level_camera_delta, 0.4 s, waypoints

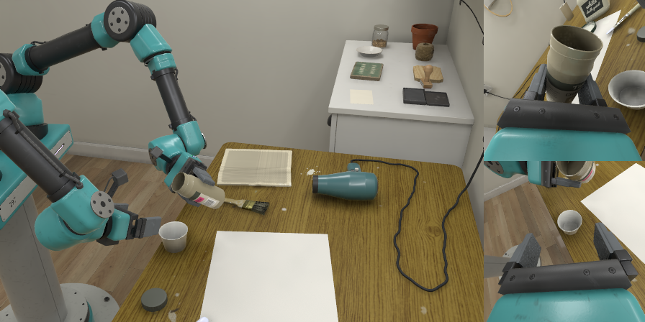R -245 622 821, 52 48 70, 82 -5 -57, 92. L -117 621 925, 53 10 -84, -58 76 -28, 51. Camera 758, -1 51 86, 100 3 0

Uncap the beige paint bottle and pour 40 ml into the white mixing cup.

R498498504507509502500 L498498496501496494493
